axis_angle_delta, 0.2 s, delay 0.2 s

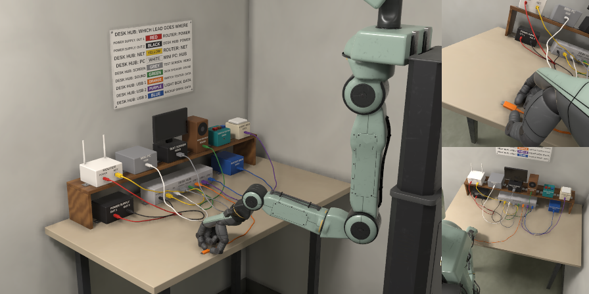R 524 152 777, 6 30 -95, 98 -18 0, 6, tips 23 38 128, 24 74 130, 8 52 90, -14 49 80. Base. Camera -598 1600 1760, 56 -76 -32, -80 -59 0

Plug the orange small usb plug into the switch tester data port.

position: 0.0 0.0 -0.6; rotation: -0.31 0.95 0.00 0.3; gripper: 0.3; thumb: -0.1 0.3 0.2; index: -0.1 -0.3 0.1; middle: 0.0 0.0 0.0; ring: 0.0 -0.1 0.0
base: 0.0 0.0 0.0
